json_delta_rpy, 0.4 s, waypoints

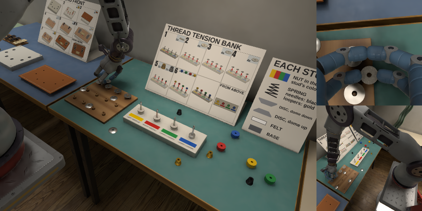R 732 224 33, 2 50 -86, 100 -6 -1, 0, tips 18 -8 130, 18 4 131, -18 18 130, -18 -19 131. Base. Camera 120 -429 575, 68 40 -62, 55 -84 6

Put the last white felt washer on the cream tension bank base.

{"arm": {"position": {"x": -5.2, "y": -32.0, "z": 61.7}, "rotation": {"roll": 0.0, "pitch": 0.0, "yaw": 0.5}, "thumb": {"thumb_x": 0.0, "thumb_y": 2.8, "thumb_z": -1.7}, "index": {"index_x": 0.0, "index_y": -5.1, "index_z": -2.9}, "middle": {"middle_x": 0.0, "middle_y": -5.8, "middle_z": -2.8}, "ring": {"ring_x": 0.0, "ring_y": 5.7, "ring_z": -2.2}}}
